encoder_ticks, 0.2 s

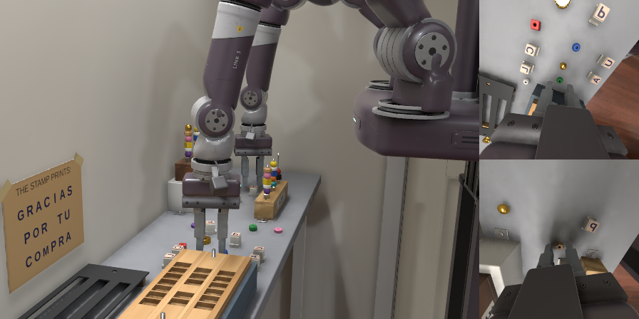R joints 4 38 42 90 0 10 71, 399 -212 27, -1 0 -100, -96 -27 1, 26. L joints 21 34 41 92 2 14 -103, 387 312 55, 0 -1 -100, -99 -17 0, 26. Torso joints 769. Base. Camera 183 1201 424, 17 -96 -23, -98 -18 2
2093,2475,2530,3074,2048,2166,2851,26,2288,2430,2509,3096,2073,2203,871,26,769,0,0,2048

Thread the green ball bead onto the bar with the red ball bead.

2092,2497,2535,3059,2048,2152,2851,26,2288,2430,2510,3097,2073,2202,871,26,769,0,0,2048
